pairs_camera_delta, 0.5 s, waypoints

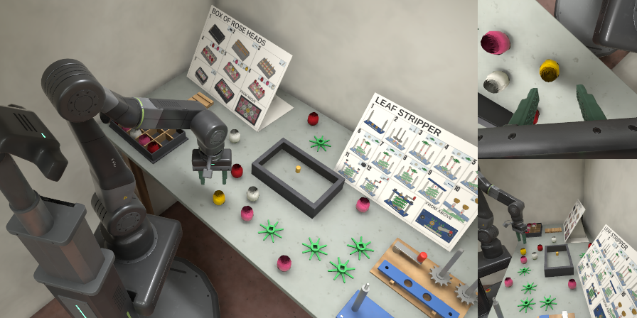R -77 63 1316, 0 63 78, -100 1 -1, 54. Base. Camera 1151, 0 -64 -77

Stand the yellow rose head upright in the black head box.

position x=+17 y=+21 z=-1 rotation rx=-0.7 ry=+0.3 rz=-0.4
